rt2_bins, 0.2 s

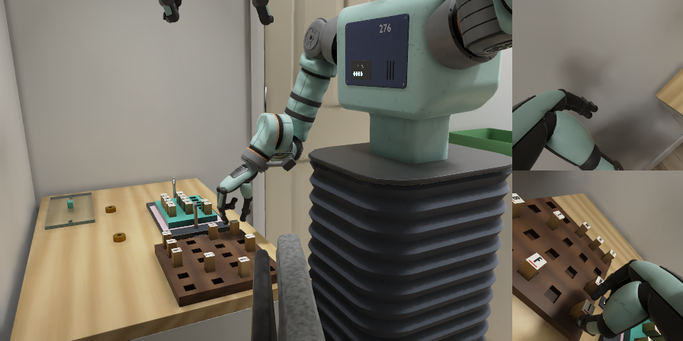R 363 -77 38, 0 0 -100, 100 -4 0, 14, tips 13 21 105, 13 58 106, 5 36 63. L 498 267 401, 0 0 -100, -100 0 0, 81, tips 13 10 103, 18 -89 104, 3 -90 105. Base. Camera 638 671 350, -39 -89 -25, -92 40 -1

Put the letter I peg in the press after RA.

0 128 128 119 128 128 128 232 128 129 128 128 126 128 128 128 128 128 128 128 128 128 128 0 128 128 128 128 128 128 128 128 128 128 128 128
